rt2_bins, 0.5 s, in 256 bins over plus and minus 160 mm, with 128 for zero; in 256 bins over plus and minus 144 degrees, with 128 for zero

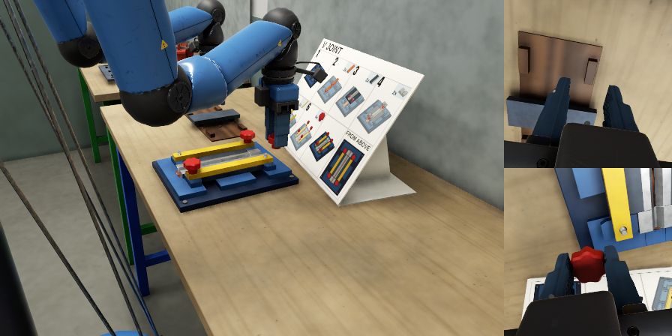R 461 -95 966, 0 -1 -100, 24 97 -1, 34. L 491 215 961, 0 0 -100, -99 17 0, 37. Base. Camera -58 -713 1303, 53 72 -45, 81 -59 1

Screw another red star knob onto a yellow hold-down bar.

0 133 160 107 128 128 140 190 128 128 128 128 128 128 156 128 128 128
